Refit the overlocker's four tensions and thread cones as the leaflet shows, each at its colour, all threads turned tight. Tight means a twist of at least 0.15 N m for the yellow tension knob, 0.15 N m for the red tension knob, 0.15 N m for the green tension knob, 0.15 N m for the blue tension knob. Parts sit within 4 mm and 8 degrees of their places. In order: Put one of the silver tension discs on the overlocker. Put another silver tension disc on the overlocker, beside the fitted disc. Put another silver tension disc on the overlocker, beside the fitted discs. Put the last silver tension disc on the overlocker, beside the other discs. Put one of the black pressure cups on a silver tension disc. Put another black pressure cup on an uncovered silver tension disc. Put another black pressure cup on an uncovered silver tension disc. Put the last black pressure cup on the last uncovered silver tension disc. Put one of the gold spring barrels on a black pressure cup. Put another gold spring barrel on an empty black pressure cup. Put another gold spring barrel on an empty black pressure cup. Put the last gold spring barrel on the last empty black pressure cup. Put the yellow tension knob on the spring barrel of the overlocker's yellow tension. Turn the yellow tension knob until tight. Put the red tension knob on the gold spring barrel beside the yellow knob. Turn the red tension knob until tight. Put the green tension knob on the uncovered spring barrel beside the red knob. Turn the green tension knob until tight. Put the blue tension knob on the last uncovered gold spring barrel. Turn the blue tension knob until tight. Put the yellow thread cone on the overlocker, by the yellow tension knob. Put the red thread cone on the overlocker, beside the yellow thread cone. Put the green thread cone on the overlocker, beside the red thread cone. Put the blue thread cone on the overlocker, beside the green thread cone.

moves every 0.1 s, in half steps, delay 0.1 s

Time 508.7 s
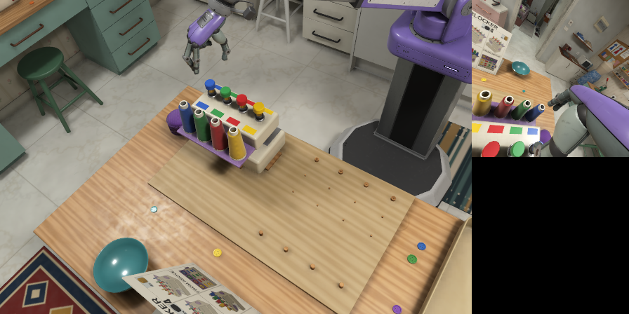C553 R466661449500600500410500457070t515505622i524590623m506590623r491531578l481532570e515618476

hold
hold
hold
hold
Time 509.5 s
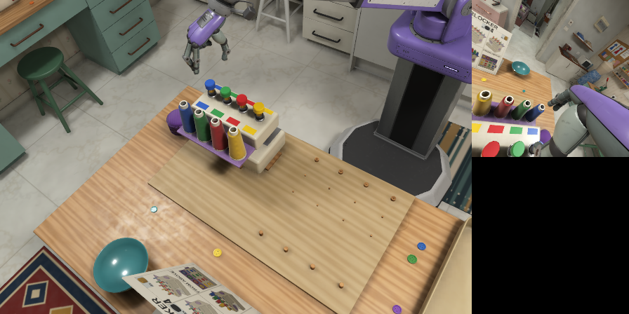C553 R466661449500600500410500457070t515505622i524590623m506590623r491531578l481532570e514618476

done
